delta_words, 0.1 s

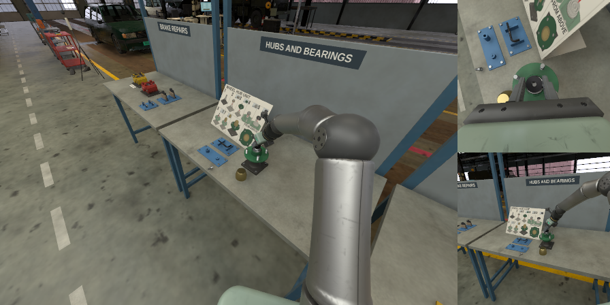R 145 544 678, -25 83 49, 89 0 45, 35. Camera 698, 0 66 75, 100 0 0

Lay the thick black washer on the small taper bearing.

R right 1 down 3 near 1 close 10
